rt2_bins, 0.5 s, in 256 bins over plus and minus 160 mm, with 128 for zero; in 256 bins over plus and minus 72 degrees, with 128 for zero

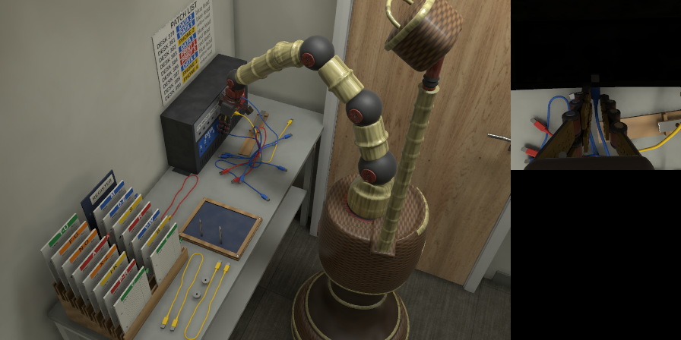R 649 -278 914, 24 -5 -97, -19 -98 0, 13. Camera 165 1292 2308, 15 -69 -71, -98 -22 0

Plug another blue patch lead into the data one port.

0 128 128 128 128 128 128 206
